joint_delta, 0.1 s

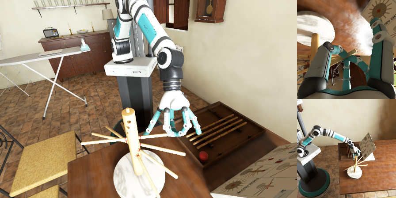R joints -39 40 81 -24 32 40, 671 432 221, 50 14 -85, 81 26 52, 6, tips 0 -10 132, 89 -29 145, 6 9 132, -6 9 133, -97 -32 142. Torso joints 653. Base. Camera 1008 452 589, -80 -24 -55, -24 97 -7

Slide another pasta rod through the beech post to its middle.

R500500500499501501494t500499500i501500500m500501500r500501500l499500500
